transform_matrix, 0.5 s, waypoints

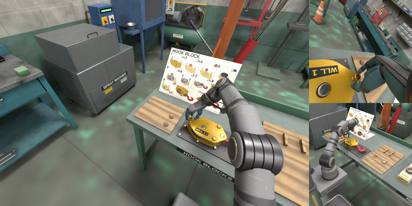R 470 268 68, 0 0 -100, -56 83 0, 16, tips 12 19 104, 13 59 105, 5 37 62. Base. Camera 9 203 589, 61 38 -70, 53 -85 0
matrix: -0.826 -0.563 -0.001 0.470 -0.563 0.826 0.001 0.268 0.000 0.001 -1.000 0.068; gripper: 0.016; thumb: 0.012 0.019 0.104; index: 0.013 0.059 0.105; middle: 0.005 0.037 0.062
base: 0.000 0.000 0.000

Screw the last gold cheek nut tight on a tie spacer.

matrix: -0.939 -0.345 -0.003 0.471 -0.345 0.939 0.003 0.269 0.002 0.004 -1.000 0.068; gripper: 0.005; thumb: 0.012 0.026 0.104; index: 0.013 0.051 0.105; middle: 0.005 0.036 0.062
